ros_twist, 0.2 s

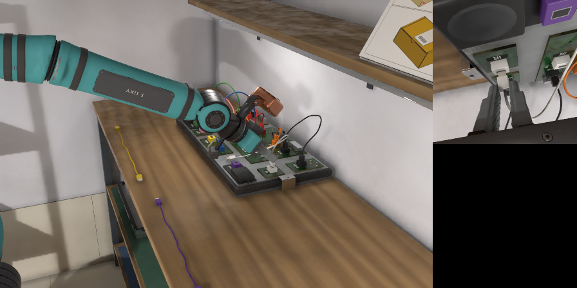R 727 -309 80, 69 -28 -67, 38 92 0, 13. Base. Camera -136 -1011 616, 63 66 -41, 72 -69 -1

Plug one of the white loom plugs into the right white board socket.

twist: {linear: {x: 0.003, y: 0.000, z: -0.016}, angular: {x: 0.00, y: 0.00, z: 0.00}}
gripper: {position: 0.011}
cmd_vel: {linear: {x: 0.000, y: 0.000}, angular: {z: 0.00}}
